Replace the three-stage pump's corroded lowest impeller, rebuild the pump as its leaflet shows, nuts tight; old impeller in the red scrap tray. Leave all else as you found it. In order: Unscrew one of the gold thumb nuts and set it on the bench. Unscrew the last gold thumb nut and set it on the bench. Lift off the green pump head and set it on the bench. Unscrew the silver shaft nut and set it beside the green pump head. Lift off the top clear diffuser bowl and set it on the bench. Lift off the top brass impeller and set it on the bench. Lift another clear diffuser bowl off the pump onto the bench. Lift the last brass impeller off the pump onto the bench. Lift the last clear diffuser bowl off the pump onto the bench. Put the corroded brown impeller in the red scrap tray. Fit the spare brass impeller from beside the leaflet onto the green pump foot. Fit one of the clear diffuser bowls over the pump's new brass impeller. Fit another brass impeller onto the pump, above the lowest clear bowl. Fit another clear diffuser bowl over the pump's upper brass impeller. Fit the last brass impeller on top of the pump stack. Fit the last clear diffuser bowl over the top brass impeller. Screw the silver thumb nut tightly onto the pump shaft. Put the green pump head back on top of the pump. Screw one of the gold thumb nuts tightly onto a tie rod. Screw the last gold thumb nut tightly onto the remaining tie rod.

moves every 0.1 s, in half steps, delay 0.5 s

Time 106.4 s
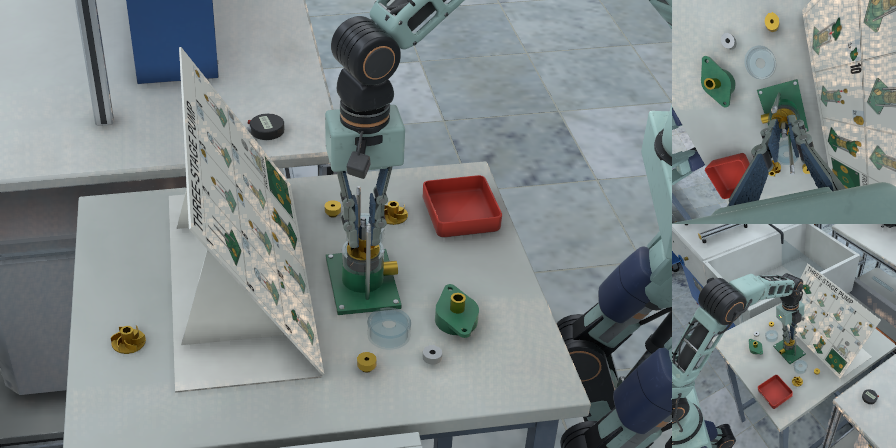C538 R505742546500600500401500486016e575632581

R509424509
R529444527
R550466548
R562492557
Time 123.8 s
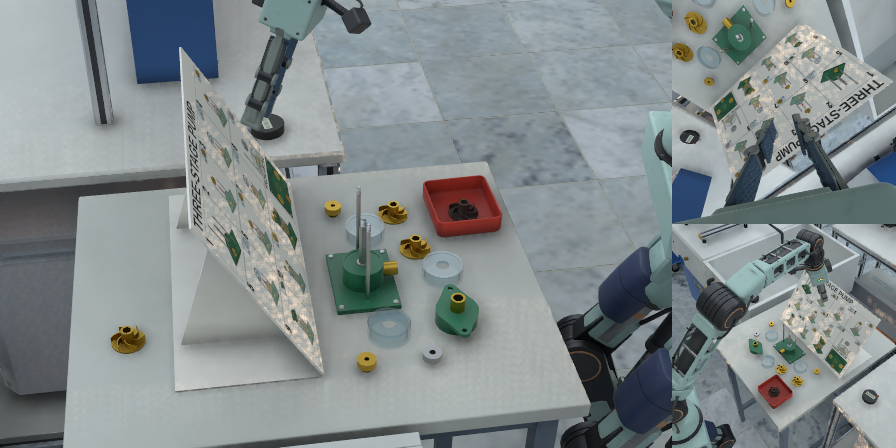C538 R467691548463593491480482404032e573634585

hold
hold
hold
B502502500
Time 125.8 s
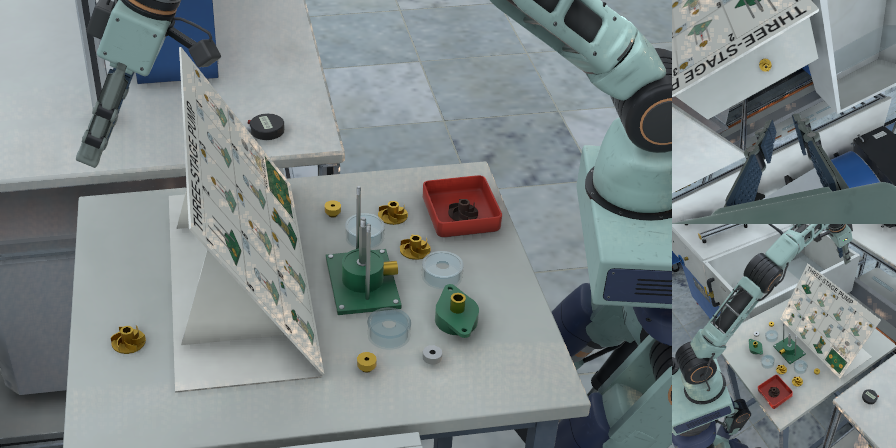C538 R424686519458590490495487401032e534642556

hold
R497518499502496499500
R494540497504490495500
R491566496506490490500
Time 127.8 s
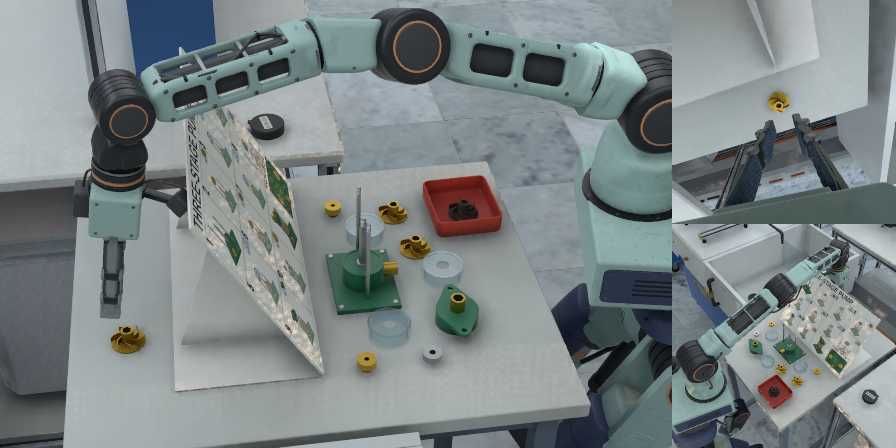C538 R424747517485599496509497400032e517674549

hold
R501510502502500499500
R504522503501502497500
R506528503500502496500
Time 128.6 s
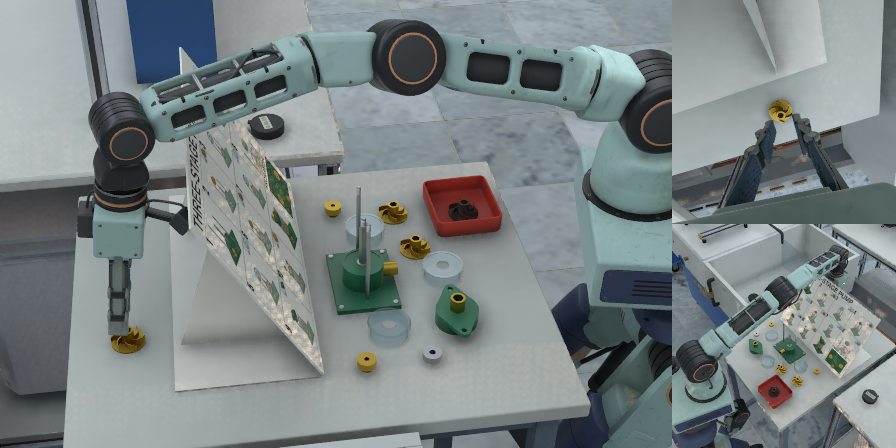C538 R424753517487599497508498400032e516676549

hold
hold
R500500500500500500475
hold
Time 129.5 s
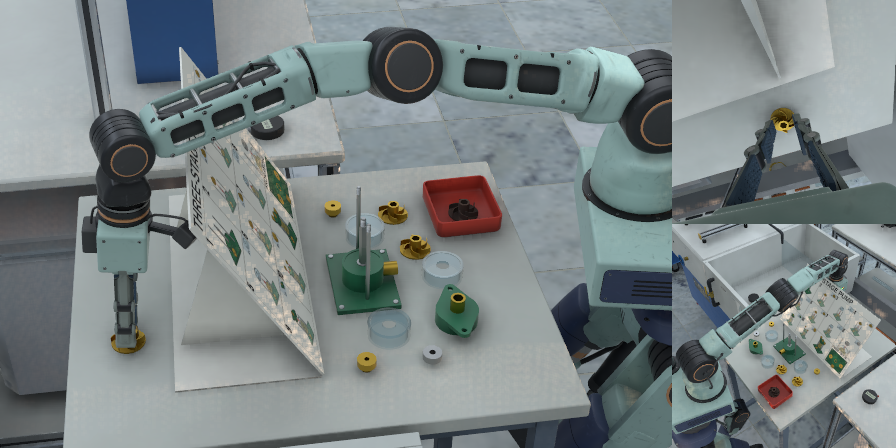C538 R426757517490599498508499400028e515678549

hold
R500484500
R497466499499500503500
R490440499498500508500
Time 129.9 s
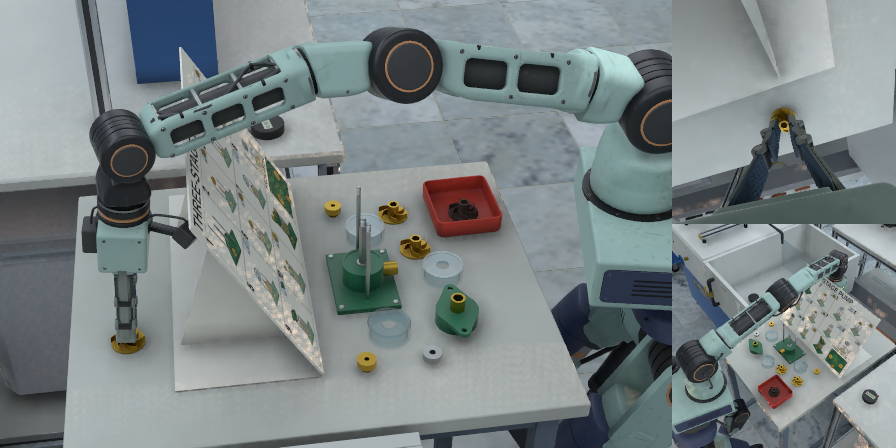C538 R426757517490599498508499400016e515678549

R483420498497500511500
R480410497497500511500
R480408497496500514500
R486408499496500514500
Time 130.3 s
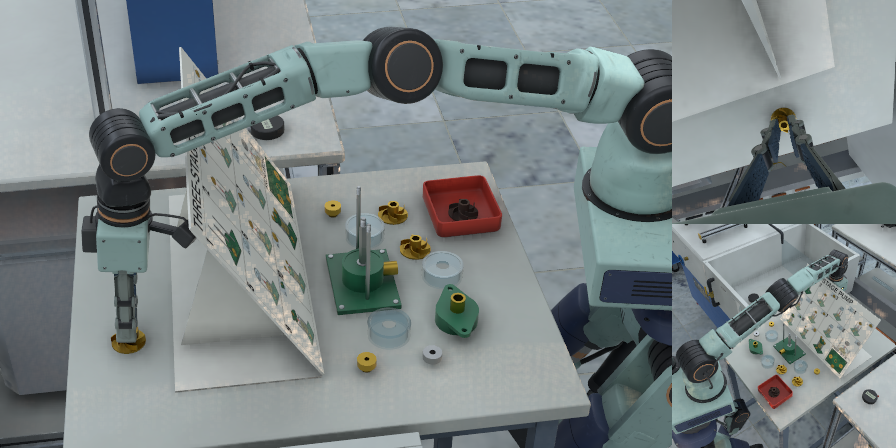C538 R426755517489599498508498400016e516677549

R491404500498500513500
R498404501499500510500
R503404501498502508500
R506406503496506509500
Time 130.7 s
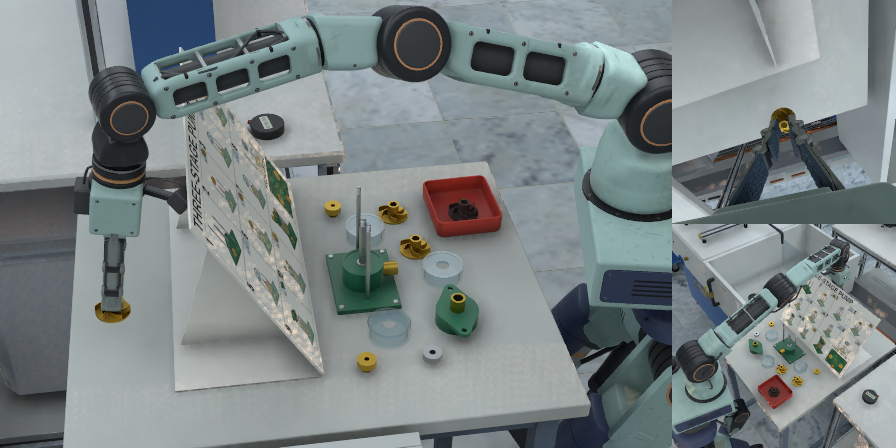C538 R422738517482598495508497400016e519668550

R508406502493510508500
R513406502493512508500
R515410503493514508500
R515422503494512506500
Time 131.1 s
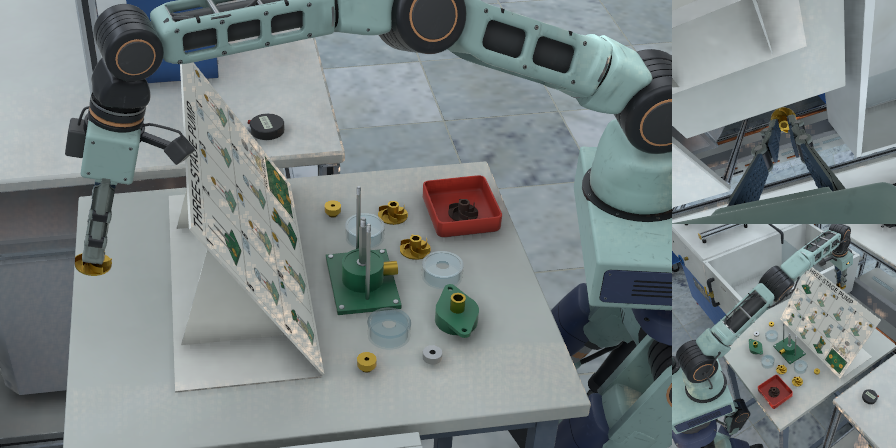C538 R421717517473596494508496400016e523659551

R513436502494510506500
R507458501
R505474502498504501500
R500490500498502501500
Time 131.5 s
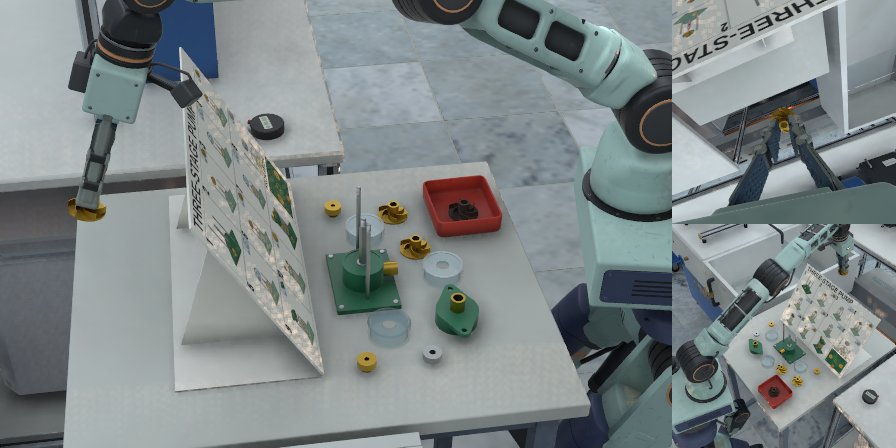C538 R423696517466594492501491400016e529649552

hold
R500498500
hold
B499499500
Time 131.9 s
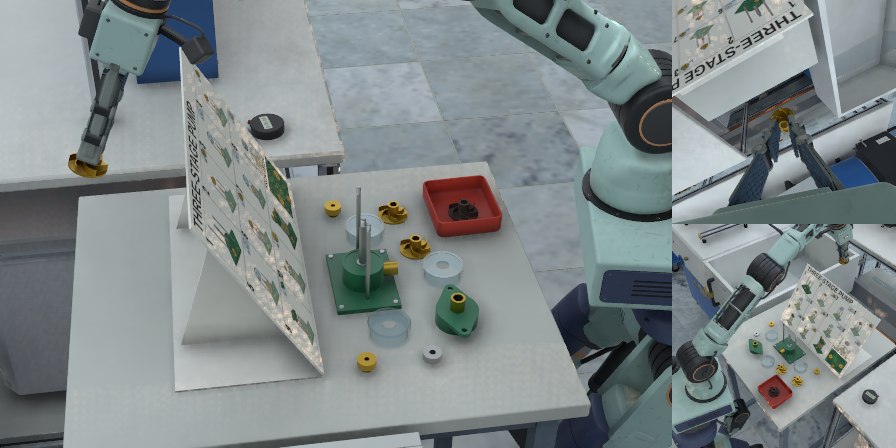C538 R425683518462592491495488401016e531645552

B495496500
B488489500
B480481501
B474475501
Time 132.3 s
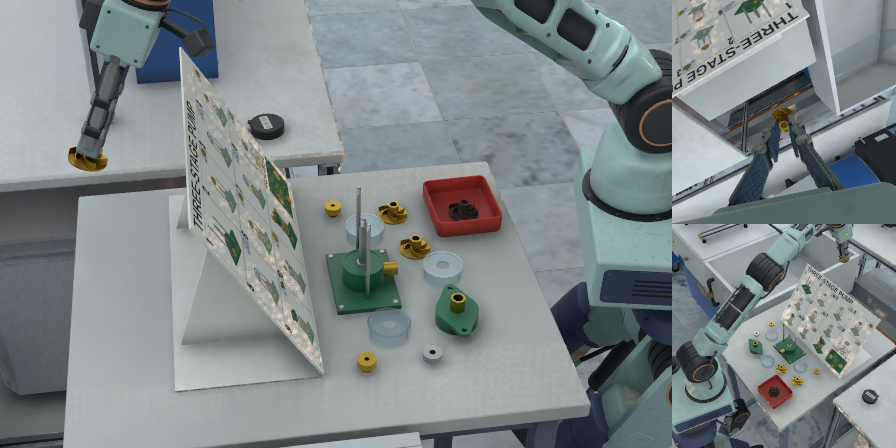C538 R425683518461592490494487401016e532645553

B469471501
B466469502
B466468502
B468470501
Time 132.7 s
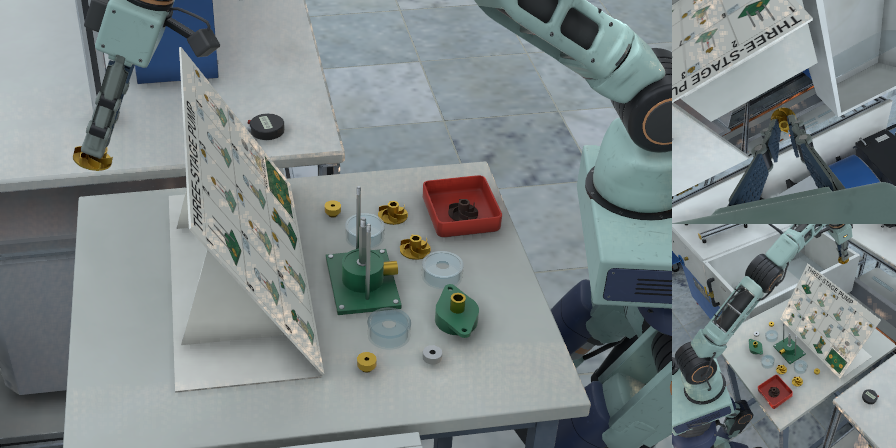C538 R429683520462592490494487401016e537645556

B473475501
B479481501
B487488501
R499502498502500499500
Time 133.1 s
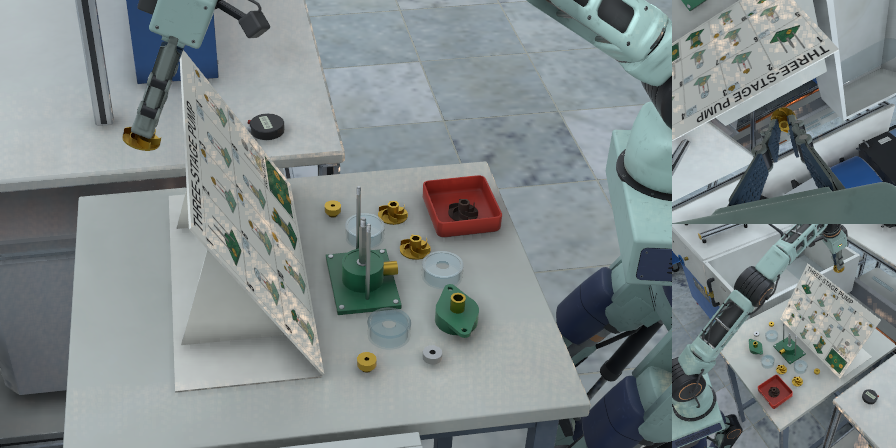C538 R444683531462592490495487401016e552645568

hold
hold
hold
hold
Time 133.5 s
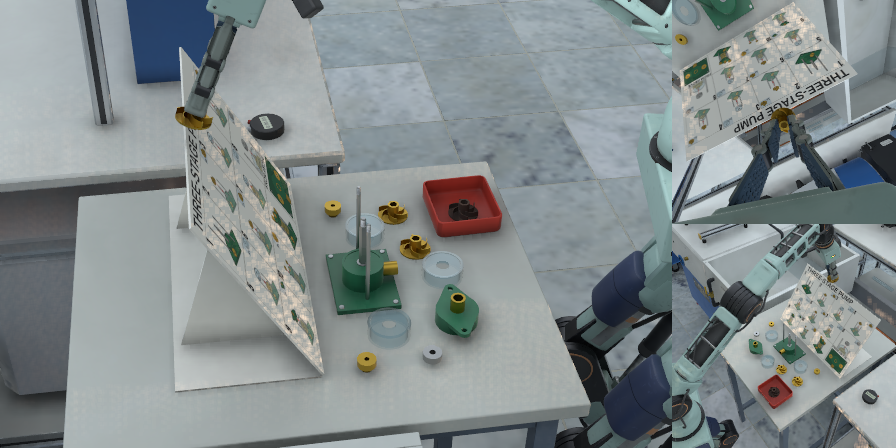C538 R457683540461592490495487401016e563645576

hold
hold
R514508501498508497500
R532520505496518493500
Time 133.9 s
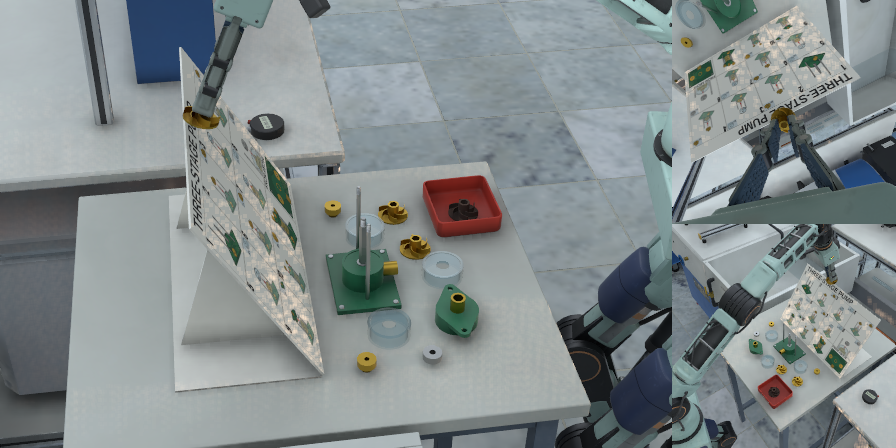C538 R457683540462592490495488401016e562645575

R555532508493534488500
R572544510489550481500
R581552510490560478500
R584554511490562478500
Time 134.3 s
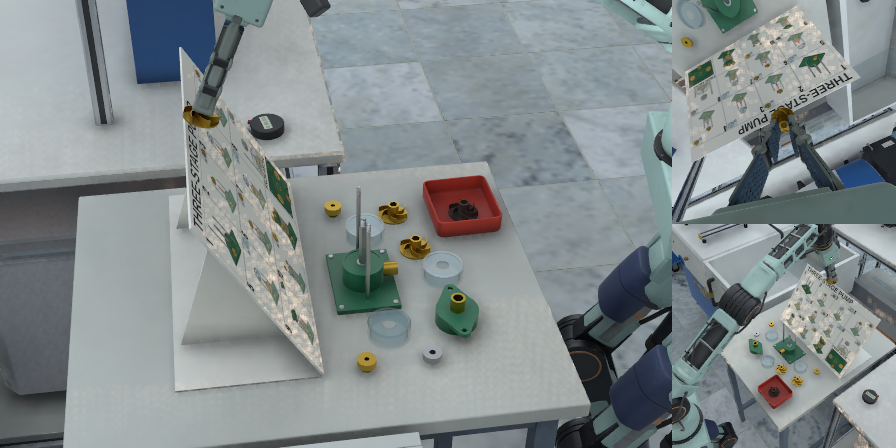C538 R458684540462592491493487401016e563644576

R586556511493564479500
R586556511496566480500
R583558509498566480500
R578564509499566482500
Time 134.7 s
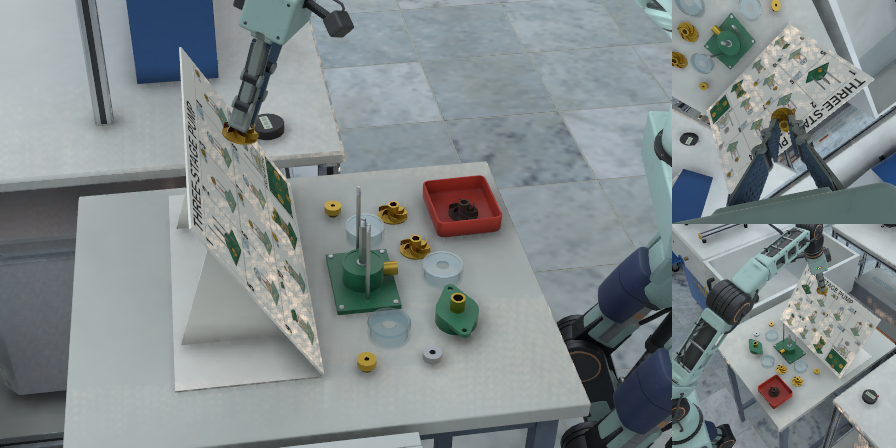C538 R472693542471596496458483411016e573634580

R571568508503566485500
R561568507504560486500
R541562504503542489500
R523552503502524495500
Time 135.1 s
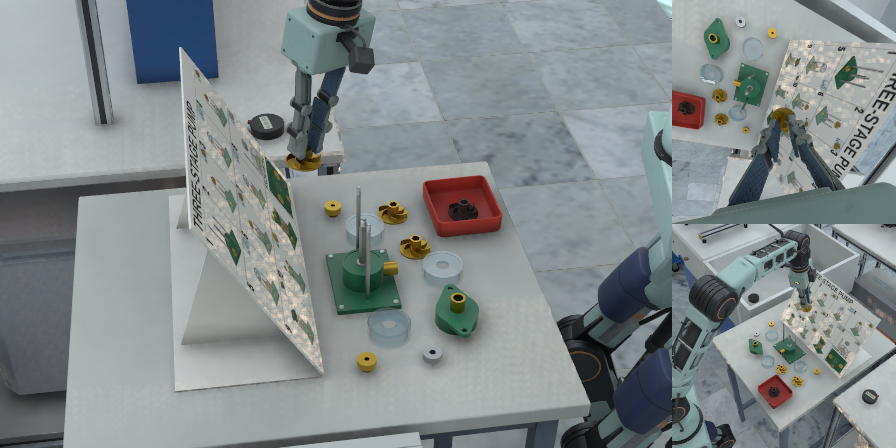C538 R491705544484599502419488443016e581627579

R510538501501510497500
R504524500
R500510500500500500500
hold
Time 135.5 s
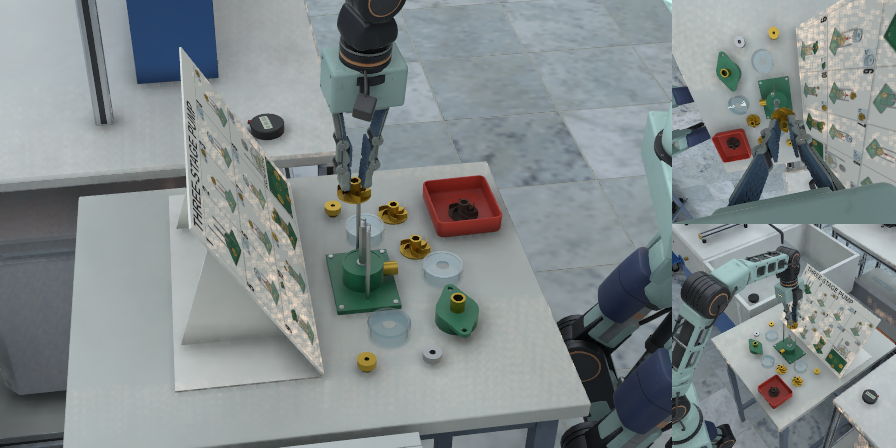C538 R503720546496600508402498481016e583627577

hold
R499500498500502500500
R499502498500504500500
R500510500
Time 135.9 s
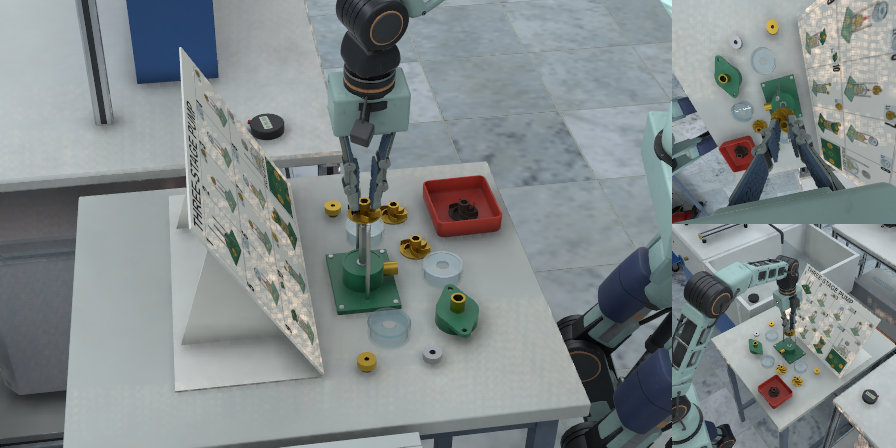C538 R505726546498600509401499486016e582628576

R500520500
R498526501
R500530500
R502544499
R500558500
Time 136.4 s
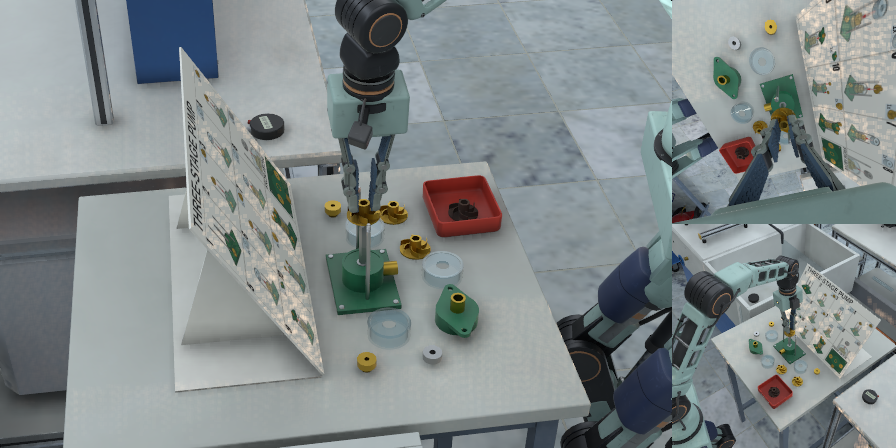C538 R505727546498600509401499488016e581628576

R500560500
R500554500
R500538500
R500522500
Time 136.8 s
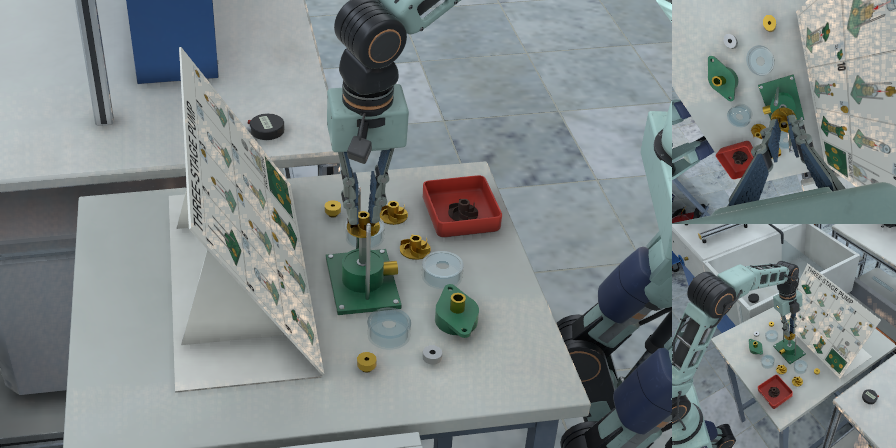C538 R505735546498600509401499488016e579630575

R500508500
hold
hold
R500502500500502500513
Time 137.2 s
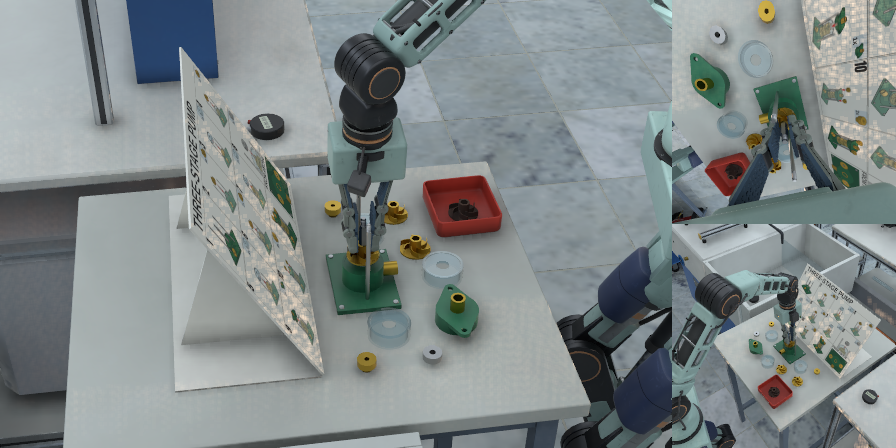C538 R504746546498600509401499488016e575633574

R500498500
R500484500
R500466500497500499508
R503442501495498498500
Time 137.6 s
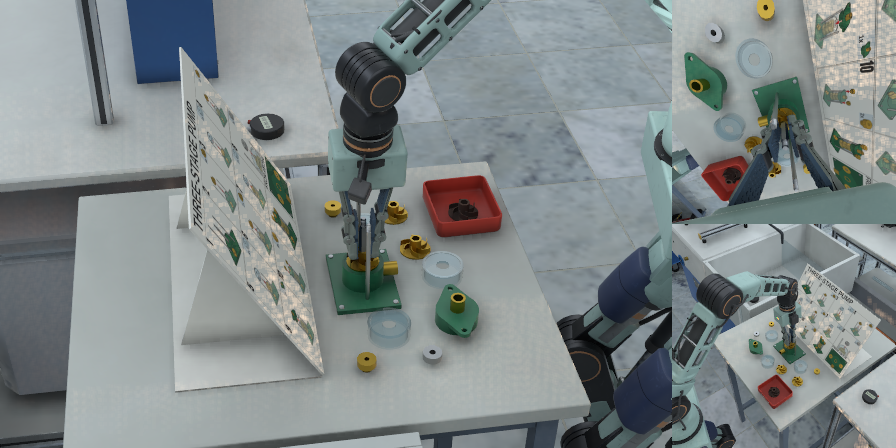C538 R504747546498600509401499488016e574633574

R510424501492498498510
R527422503489500497500
R545434507489500497511
R569464509
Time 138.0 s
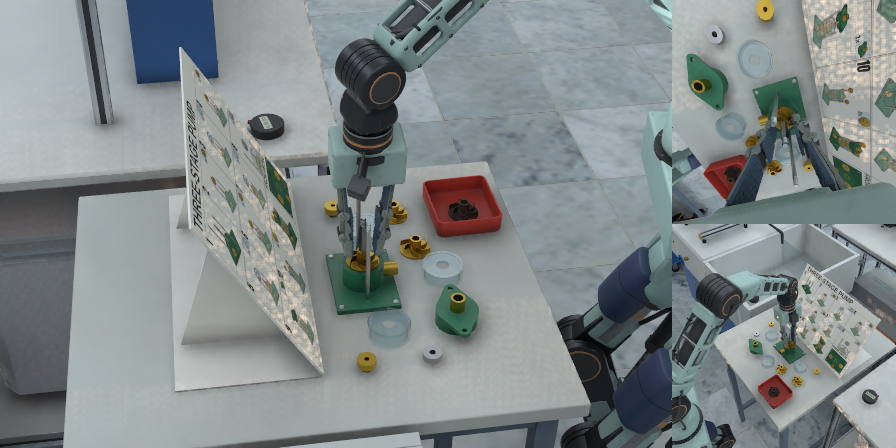C538 R505744546498600508401499489035e576632575

R584496511499498498512
R584528511
R575552511501498497512
R553570509
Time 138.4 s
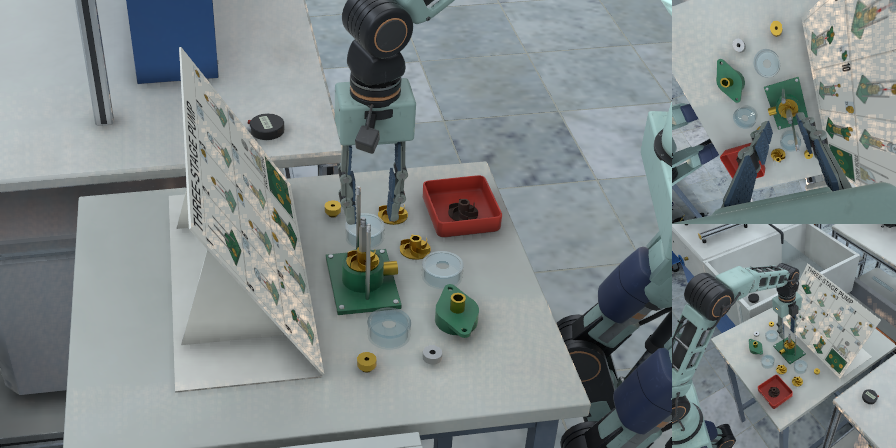C538 R510728547499600501401499488051e585625580

R532578505500500500506
R517572502500500500500
R510556501
R503536501
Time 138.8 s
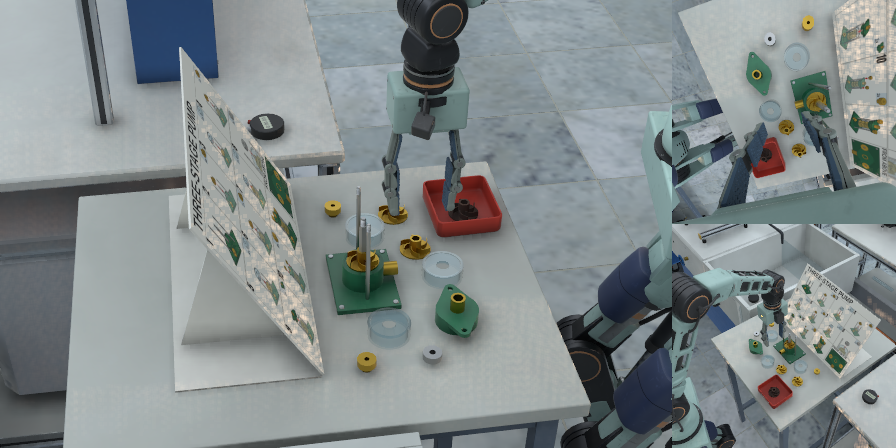C538 R528732549500600500401500487069e597618582

R500522500
R500510500
hold
hold
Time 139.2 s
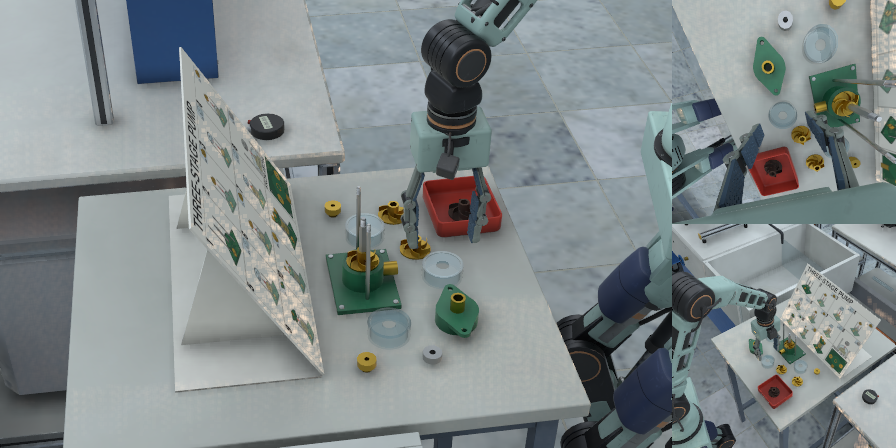C538 R533748550500600500401500487074e593621581

R500514500
R500528500
R501536502
R501534502
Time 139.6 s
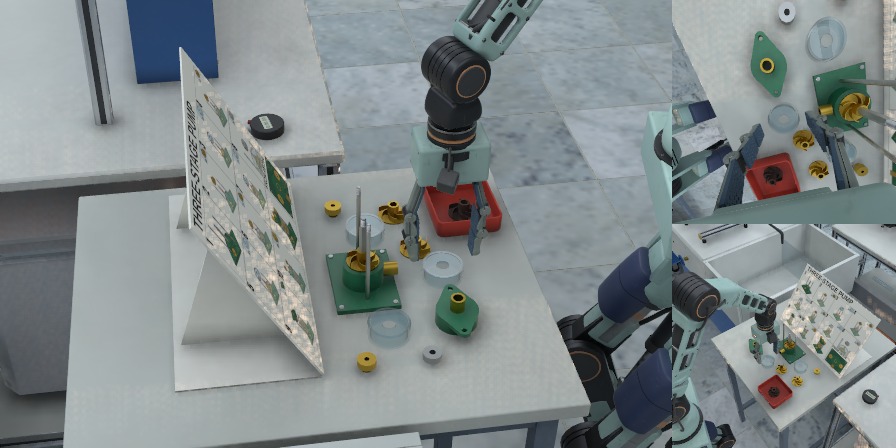C538 R533751550500600500401500487074e591621580

R502526499
R501516497
hold
hold
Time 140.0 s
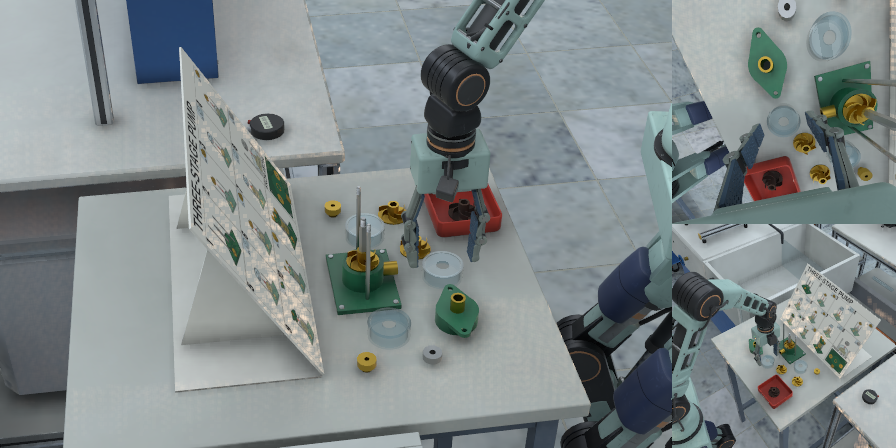C538 R533756550500600500401500487074e588623580

R498500501500498500470
hold
hold
hold
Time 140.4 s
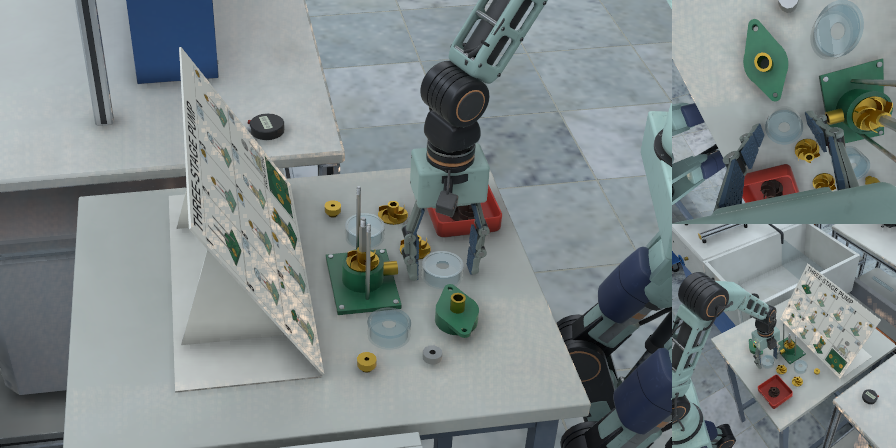C538 R533760550500600500401500487075e585625579

hold
hold
hold
hold
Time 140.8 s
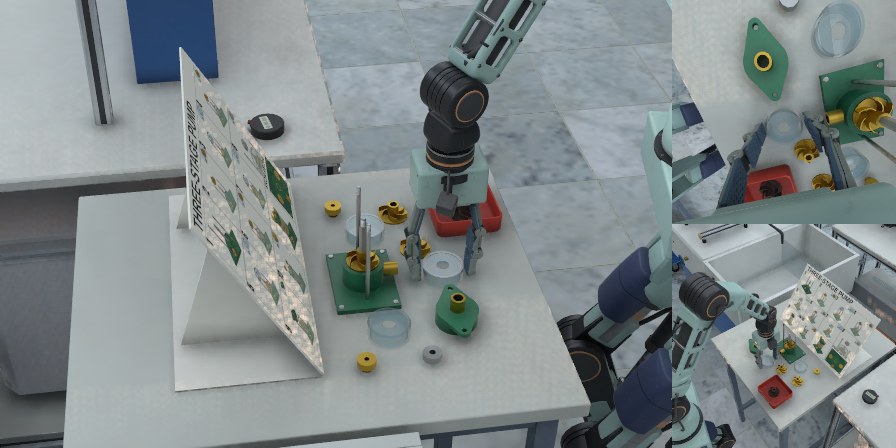C538 R533760550500600500401500486058e585625579

R500482500
R500460500
R498430501
R491408500
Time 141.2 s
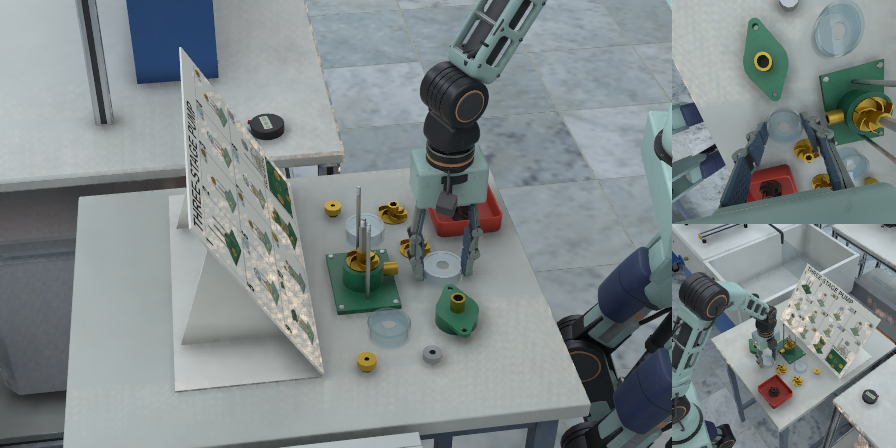C538 R533760550500600500401500486057e585625579

R483398498
R470400496
R448418492
R424438492
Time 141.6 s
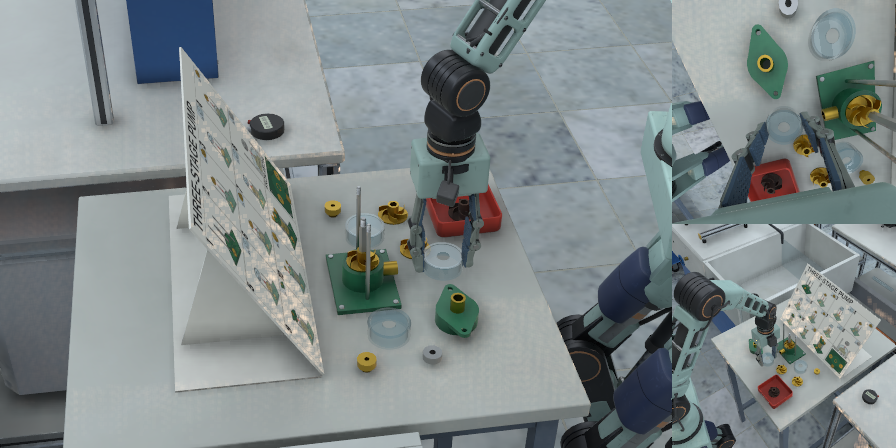C538 R533751550499600500401499486057e590622581

R409472489
R405500489
R422526491
R449538494
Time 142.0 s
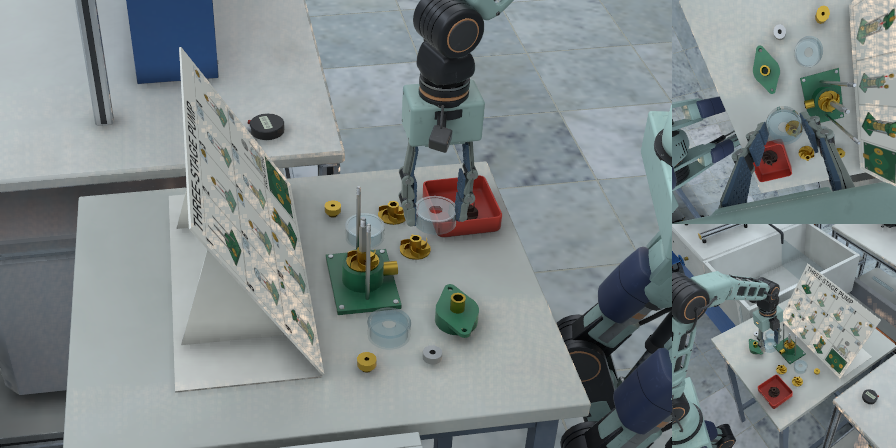C538 R526730549499600500401499486057e597619582

R477534497
R494524497
R500512500
hold
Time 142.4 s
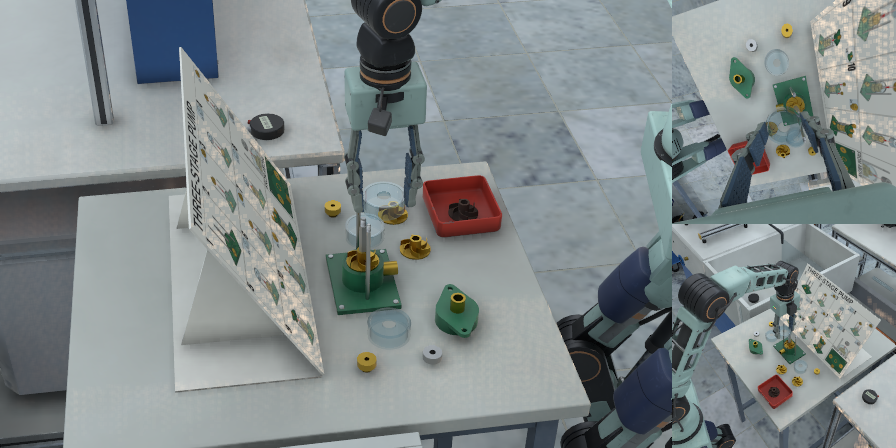C538 R507728547501600500401501486057e582627580

hold
R500500500
R500504500
R500516500
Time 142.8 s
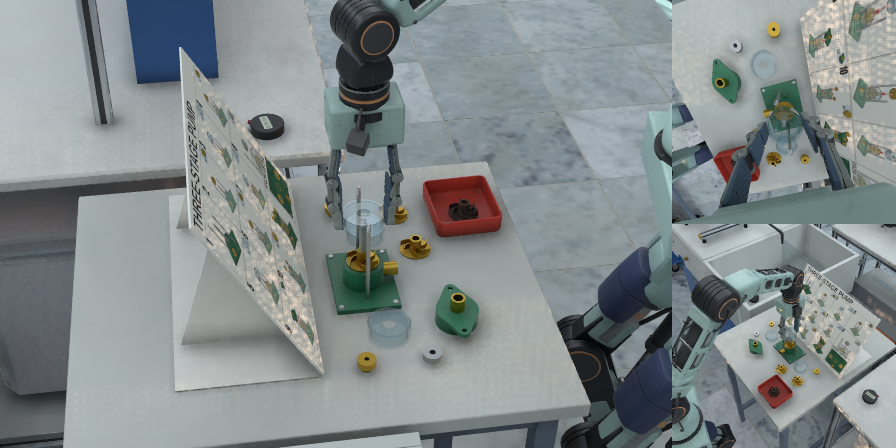C538 R504734546500600500401500486057e578629580

R500528500
R500544500500502500500
R500554500
R500548500
R500534500
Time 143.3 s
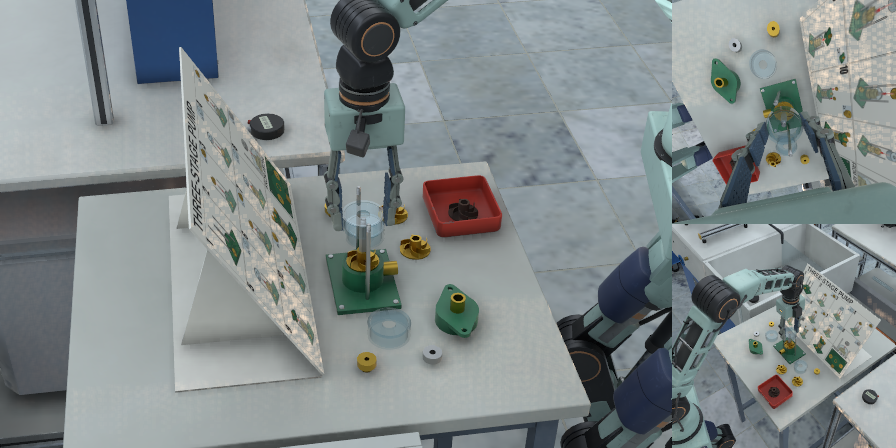C538 R504735547500600500401500486057e578630580

R500522500
R500514500
R500510500
R502508499
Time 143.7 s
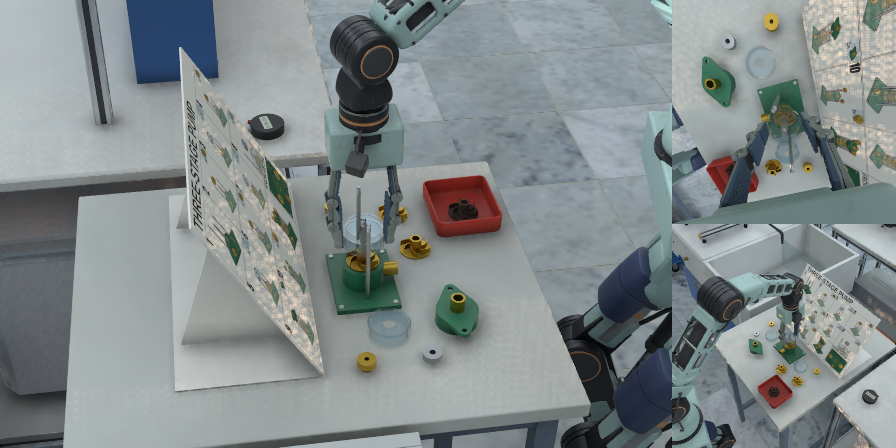C538 R504744546500600500401500487057e574633579

hold
hold
R500500500
hold
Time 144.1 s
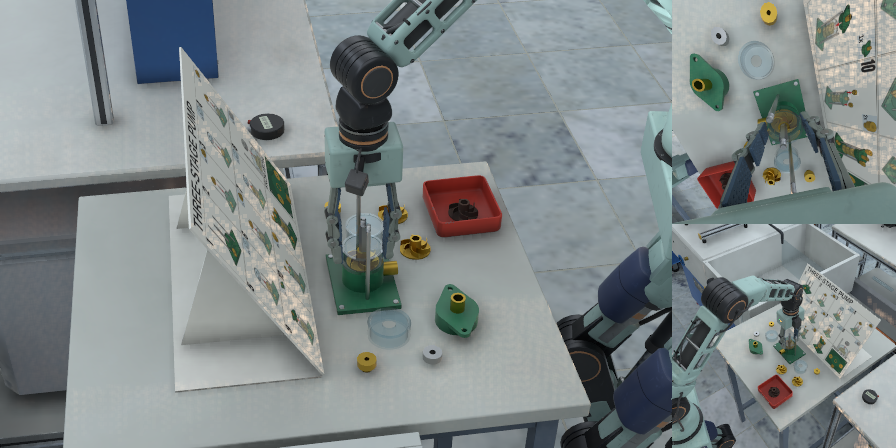C538 R504749546500600500401500487057e573634579

R500500500500500500514
hold
R500498500500500500511
R500482500
R500460500500500500492
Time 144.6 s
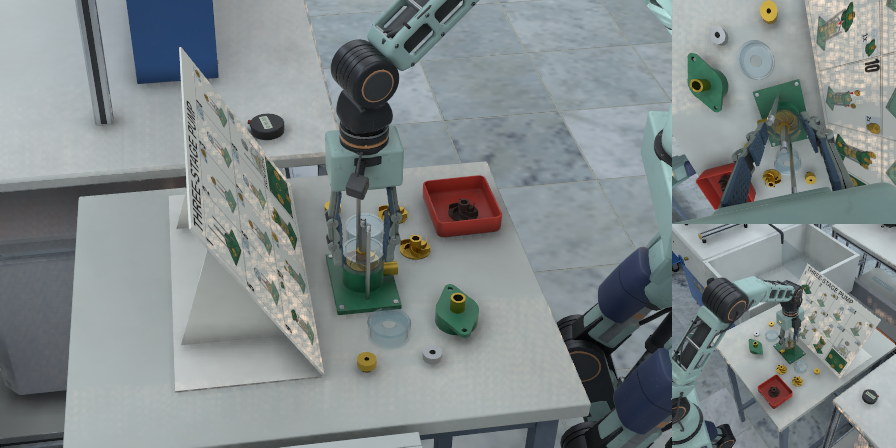C538 R504750546500600500401500487057e573634579

R502432503
R506410506500500500492
R515402515
R525412525499500498493
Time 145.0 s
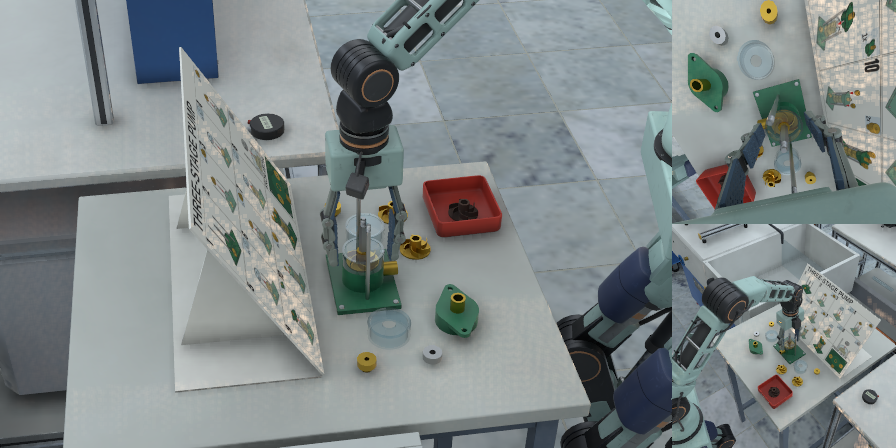C538 R504748546500600500401500487070e573634579

R543444540
R555484554500500500492
R559526556
R558556555501500497491
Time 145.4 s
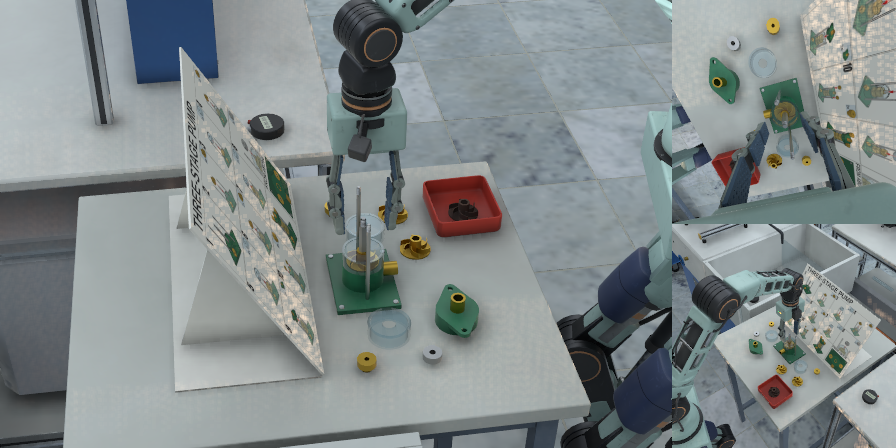C538 R506731548499600500401499487057e581627581

R543580540
R525588525502500499495
R514582513
R507568505500500500500e471516493
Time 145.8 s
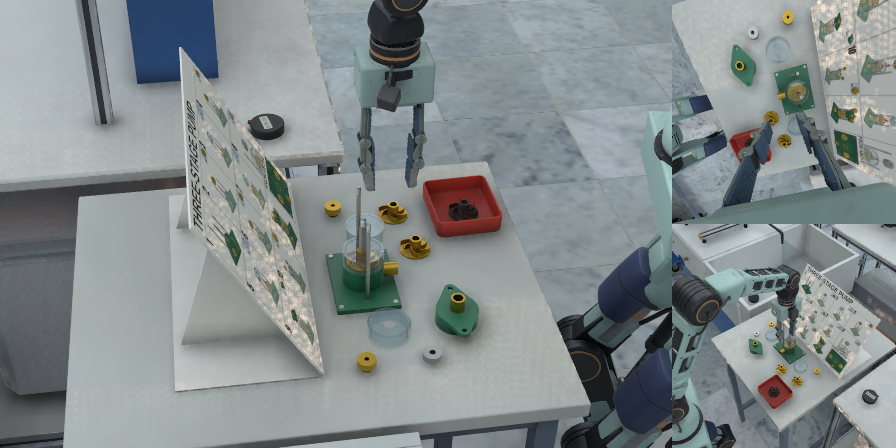C538 R517726558499600499401499487043e594620585

R503546501
R502528499
hold
R500502500
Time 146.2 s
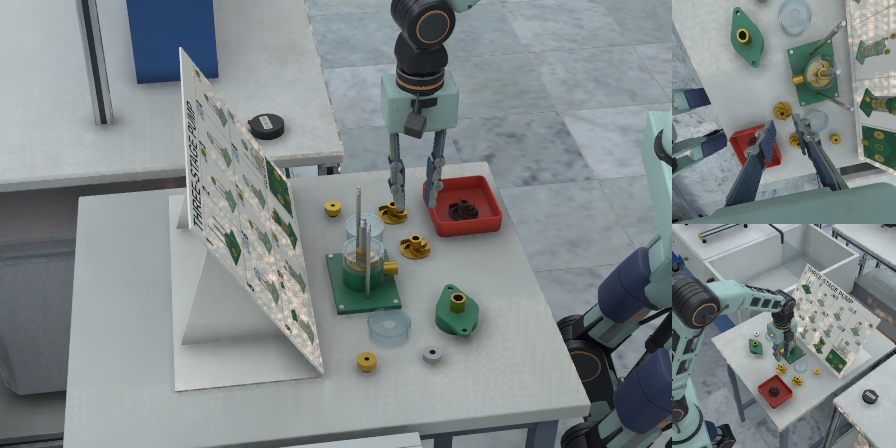C538 R524744565500600500401500487032e591621587

hold
hold
R500510500
R500522500
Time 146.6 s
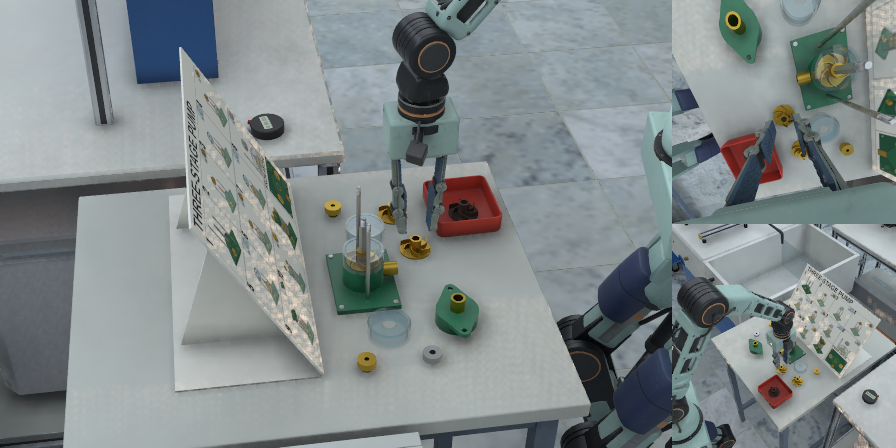C538 R524751565500600500401500487032e587623586

R500528500
R500526500
R500518500
R500512500
hold
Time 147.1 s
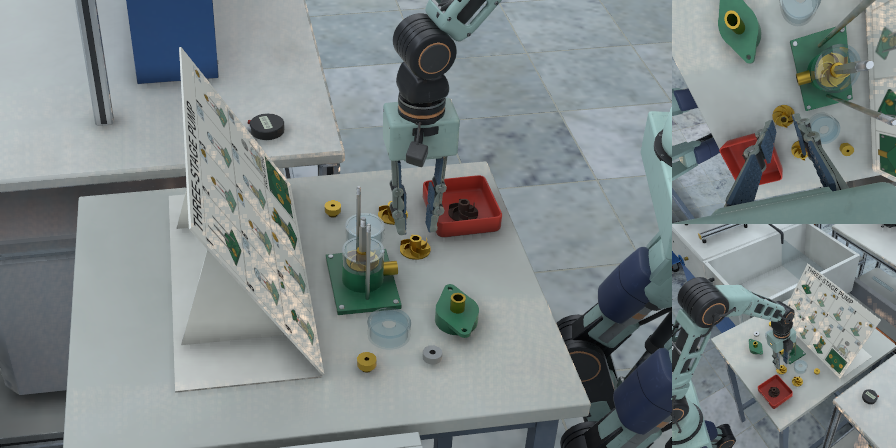C538 R524752565500600500401500487032e586624586

hold
hold
R500500500500500500475
hold
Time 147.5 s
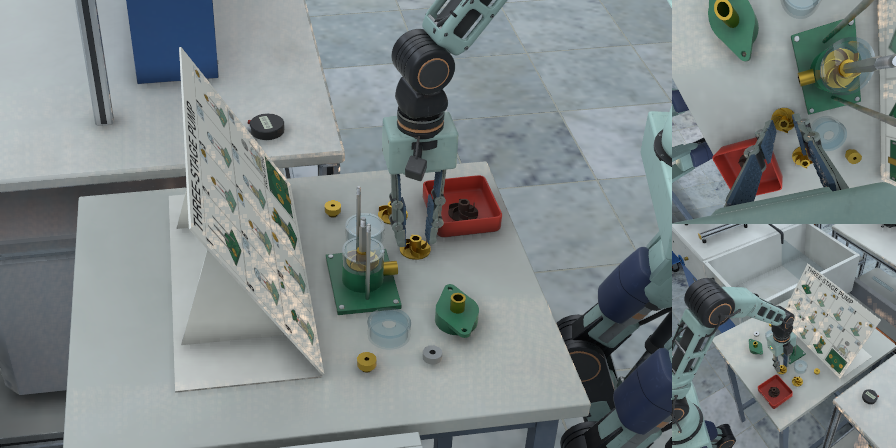C538 R524757565500600500401500487032e583626586

hold
hold
hold
hold
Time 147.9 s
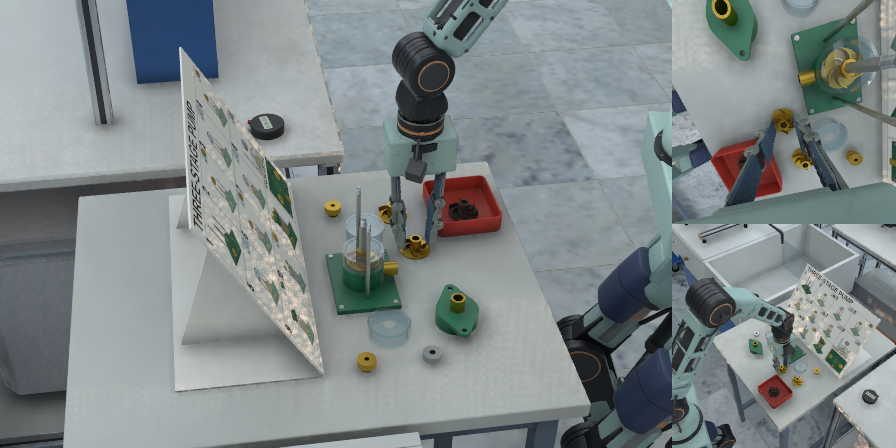C538 R524758565500600500401500487031e583626585

hold
hold
R500482500
R500460500
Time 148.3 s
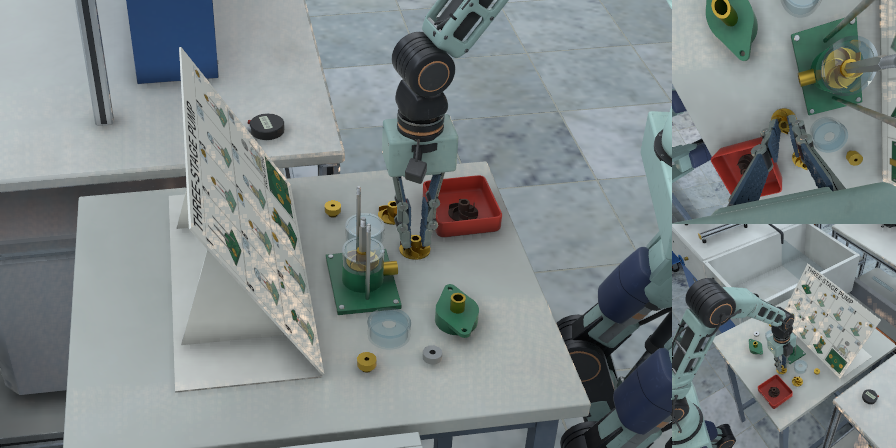C538 R524758565500600500401500487016e583626585

R499432498
R495412496
R489400492
R483398486
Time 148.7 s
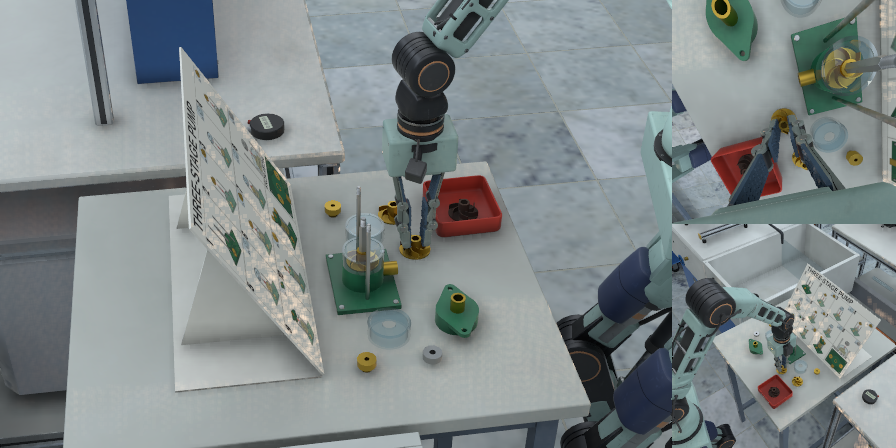C538 R524757565500600500401500487016e584625586

R471408473
R457422460
R441456448
R434488438
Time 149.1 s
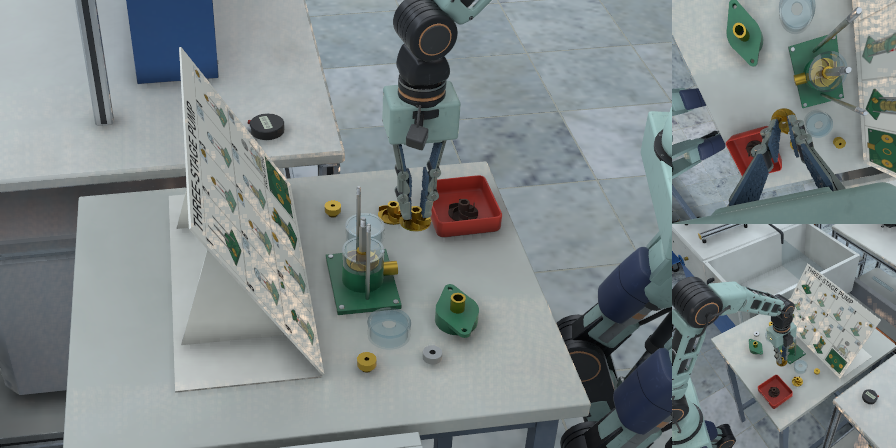C538 R523738564499600500401499487016e594620586

R442514445
R456524458
R476524477
R491520491
